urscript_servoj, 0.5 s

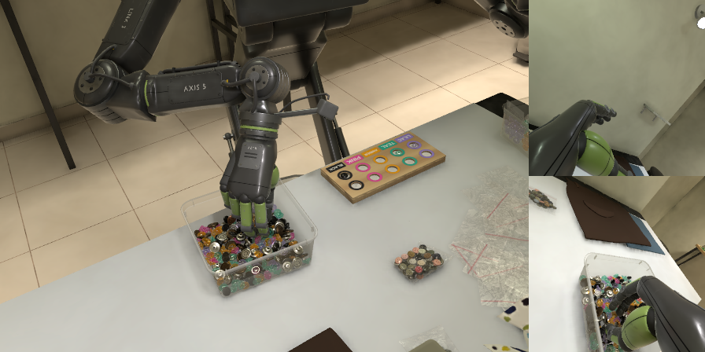R joints 45 39 -60 113 21 -101 87, 479 -207 33, 0 0 -100, 83 -55 0, 19, tips 15 30 124, 24 64 125, 6 64 125, -10 40 66, -22 39 60. L joints 38 39 -16 120 46 -44 89, 544 132 390, 38 -92 -12, -91 -35 -22, 96, tips 15 12 123, 21 -106 124, 4 -106 125, -13 -107 122, -28 -104 102. Torso joints 342. Camera 1066 -311 602, -77 15 -62, 26 96 -9
servoj([0.7855, 0.6870, -1.0422, 1.9673, 0.3602, -1.7694, 1.5231]) # right
rq_move(205) # right
set_thumb([0.015, 0.030, 0.124]) # right
set_index([0.024, 0.064, 0.125]) # right
set_middle([0.006, 0.064, 0.125]) # right
set_ring([-0.010, 0.040, 0.066]) # right
set_little([-0.022, 0.039, 0.060]) # right
servoj([0.6694, 0.6730, -0.2747, 2.0910, 0.8082, -0.7703, 1.5477]) # left
rq_move(0) # left
set_thumb([0.015, 0.012, 0.123]) # left
set_index([0.021, -0.106, 0.124]) # left
set_middle([0.004, -0.106, 0.125]) # left
set_ring([-0.013, -0.107, 0.122]) # left
set_little([-0.028, -0.104, 0.102]) # left
set_torso([0.342])

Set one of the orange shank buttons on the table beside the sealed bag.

servoj([0.7651, 0.6845, -1.0517, 1.9470, 0.3394, -1.7399, 1.5282]) # right
rq_move(253) # right
set_thumb([0.015, 0.037, 0.122]) # right
set_index([0.023, 0.059, 0.124]) # right
set_middle([0.006, 0.058, 0.124]) # right
set_ring([-0.010, 0.040, 0.065]) # right
set_little([-0.021, 0.039, 0.059]) # right
servoj([0.6712, 0.6717, -0.2767, 2.0871, 0.8086, -0.7694, 1.5460]) # left
